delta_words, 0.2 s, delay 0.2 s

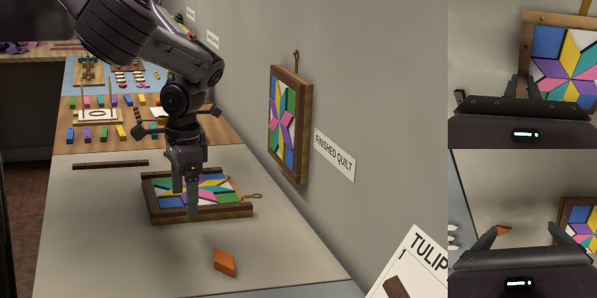R -75 487 1131, 1 100 0, -30 0 95, 110. L -99 551 1477, 0 100 0, 22 0 -97, 21. Base. Camera 600, 0 32 95, 100 -1 0

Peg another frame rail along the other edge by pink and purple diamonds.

R right 1 L right 1 down 1 tipaway 0 close 8 B500500500
